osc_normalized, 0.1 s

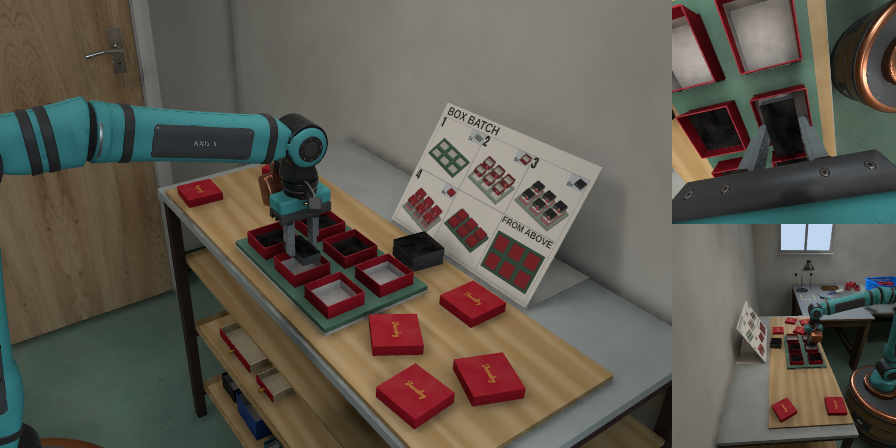R 661 125 90, -1 0 -100, -97 -24 1, 39. Camera 348 -932 780, 30 81 -50, 94 -34 0

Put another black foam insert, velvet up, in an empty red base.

[0.000, 0.000, -0.015, 0.000, 0.000, 0.000, 0.34]
